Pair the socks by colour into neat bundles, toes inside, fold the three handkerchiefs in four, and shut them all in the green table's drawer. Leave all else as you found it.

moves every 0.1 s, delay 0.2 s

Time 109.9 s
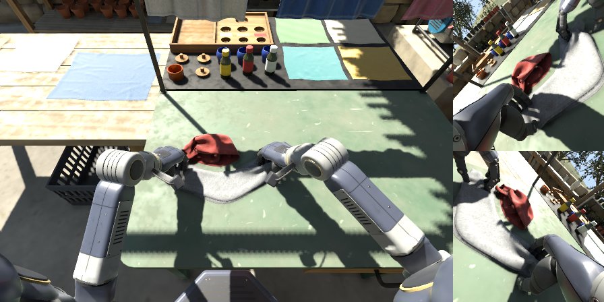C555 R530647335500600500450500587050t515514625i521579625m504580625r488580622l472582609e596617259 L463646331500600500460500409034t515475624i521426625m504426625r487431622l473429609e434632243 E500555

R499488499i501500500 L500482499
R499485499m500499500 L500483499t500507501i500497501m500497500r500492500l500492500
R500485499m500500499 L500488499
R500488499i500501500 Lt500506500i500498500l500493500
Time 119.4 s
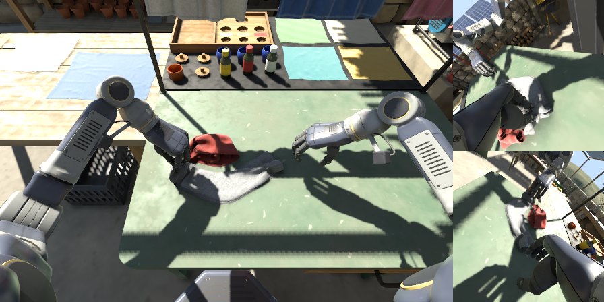C555 R558632336500600500403500526050t515514625i521579625m504579625r488580622l472582609e612598263 L463634333501600499406501534000t515460625i522446627m503451625r487453622l472451609e404606283 E500555

L503498498501500502500
L506497496501499503500
L508497496502499504500
L509497495502499505500e500495506
L510497495502499505500
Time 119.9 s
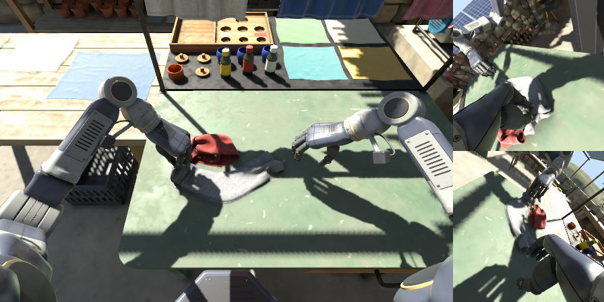C555 R558632336500600500403500526050t515514625i521579625m504579625r488580622l472582609e612598263 L465633333498600500406498533000t515460625i522446627m503451625r487453622l472451609e404606284 E500555

L512497495502499506500
L513498494502499507500
L514499493502499507500
L515500494503499506500
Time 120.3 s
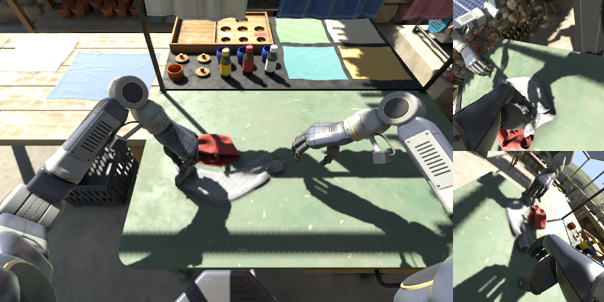C555 R558632336500600500403500526050t515514625i521579625m504579625r488580622l472582609e612598263 L470632331488599503406488531000t515460625i522446627m503451625r487453622l472451609e405604288 E500555

L516501494503499507500
L516503493502500507500
L517505493502500507500
L517507493503499507500t505462480
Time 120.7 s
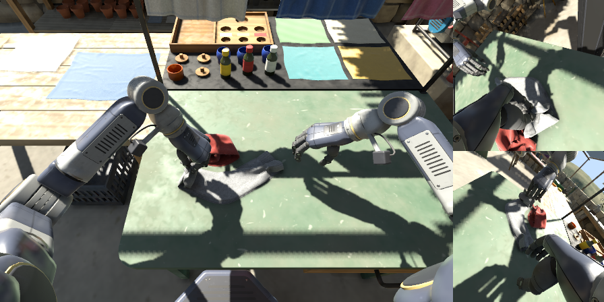C555 R558632336500600500403500526050t515514625i521579625m504579625r488580622l472582609e612598263 L476632329479598507407478529000t515460625i522447627m503451625r487453622l472451609e408603291 E500555

L516508493503499507500
L514509494502499506500
L512510495502499506500e511496510
L510511495502499505500
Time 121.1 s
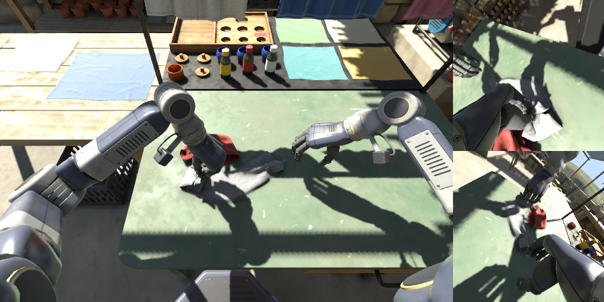C555 R558632336500600500403500526050t515514625i521579625m504579625r488580622l472582609e612598263 L483636326467594510410465527000t515460625i522447627m503451625r487453622l472451609e415601297 E500555

L509512495501499504500
L507512496501499503500
L505510497501500502500
L502505498501500501500
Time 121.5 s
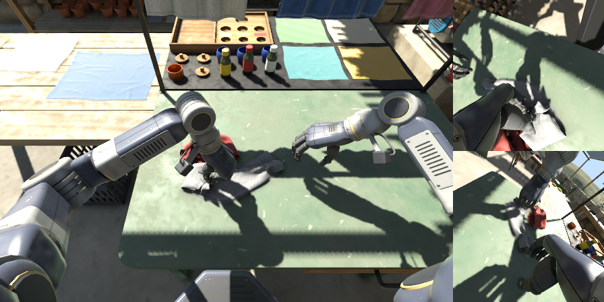C555 R558632336500600500403500526050t515514625i521579625m504579625r488580622l472582609e612598263 L488641325460591511413458525000t515460625i522447627m503451625r487453622l472451609e419601299 E500555

hold
hold
L499500499
hold
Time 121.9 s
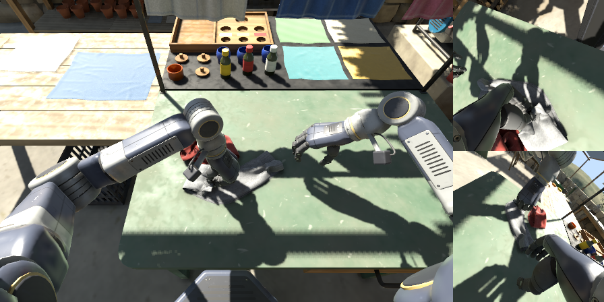C555 R558632336500600500403500526050t515514625i521579625m504579625r488580622l472582609e612598263 L489643324458590512413457525000t515460625i522447627m503451625r487453622l472451609e419602299 E500555

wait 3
L500499499t504465482i497522490m501506496r500498500l500498500
L501499499t502482492i498509496m501497499r500493500l499495500
L502499498t501505498i499492500m500485501r500483501l499485501
L502499498t500516500i499491498m500482501r499481500l499483500
L502498499t501518500i499487498m500485500r500486500l500487500
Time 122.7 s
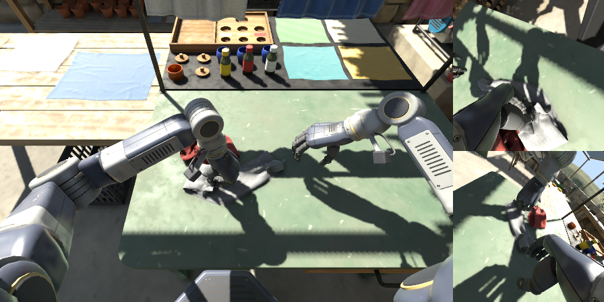C555 R558632336500600500403499526050t515514625i521579625m504579625r488580622l472582609e612598263 L489643324458590512413457525000t514459624i521444627m504446624r487446622l472446610e420602299 E500555

L502498499t500515500i500488499m500492500r500492499l501493499
Lt500505500i500494500m500498500l501495500
L501499498t500499500
Li500501500
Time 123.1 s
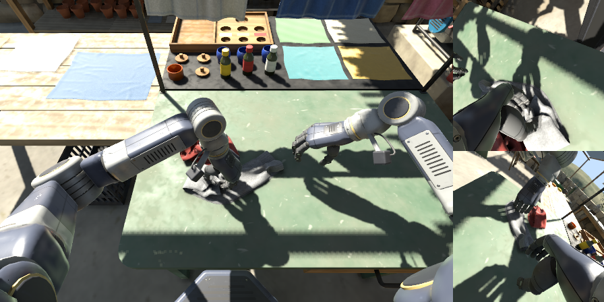C555 R558632336500600500403499526050t515514625i521579625m504579625r488580622l472582609e612598263 L490642324458590512413457525031t515476624i521431625m504431625r487432622l472432609e421601300 E500555

L500499499
hold
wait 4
L499487499t500509500i500492500m500492500r500492500l500491500
L499476499
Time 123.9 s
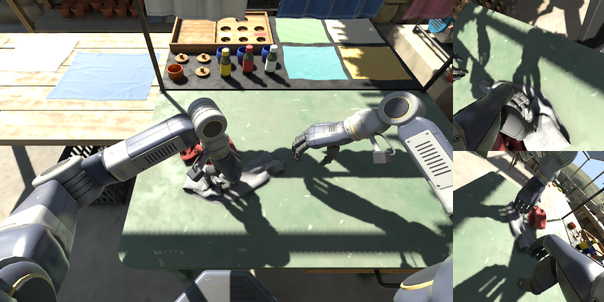C555 R558632336500600500403499526050t515514625i521579625m504579625r488580622l472582609e612598263 L491642324458590512413457525028t515474624i521431625m504432625r487431622l472430610e421601300 E500555

L498478500499501499500
L494485501498501497500
L487490504497502492500
L480492507496504486500
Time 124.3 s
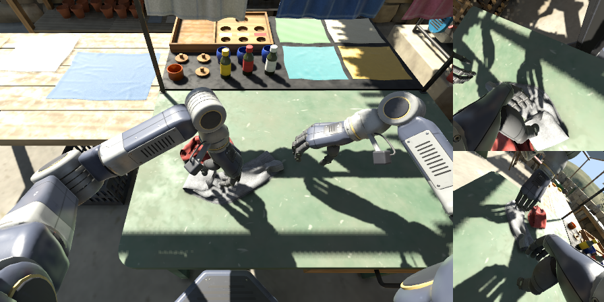C555 R558632336500600500403499526050t515514625i521579625m504579625r488580622l472582609e612598263 L491635324459590512413457525044t515482624i521424625m504424625r487424622l472421610e421599302 E500555

L475495508495504484500e475509478
L473498509495503484500
L473501509495502485500
L473504509495500487500
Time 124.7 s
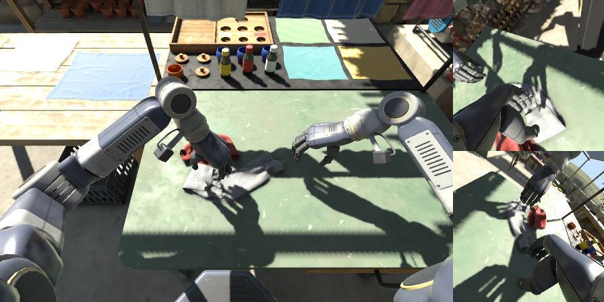C555 R558632336499600500403499526050t515514625i521579625m504579625r488580622l472582609e612598263 L484632327476597508408475532045t515483624i521423625m504424625r487423622l472421610e413601295 E500555

L475506508496500490500
L478507506497500492500
L487504503
L496501500
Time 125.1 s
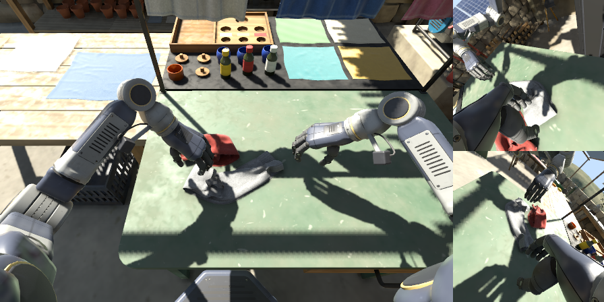C555 R558632336500600500403499526050t515514625i521579625m504579625r488580622l472582609e612598263 L472634331498600500406498534045t515483624i521423625m504424625r487423622l472421610e406607285 E500555

hold
hold
hold
L500501498500500498500
